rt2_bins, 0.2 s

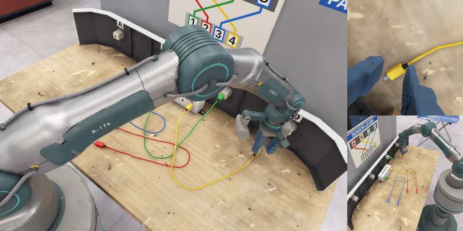R 652 -336 864, 1 0 -100, -61 79 0, 33. Base. Camera 27 -359 1594, 57 35 -75, 60 -80 9

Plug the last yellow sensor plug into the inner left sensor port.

0 129 129 128 128 128 96 162 128 128 128
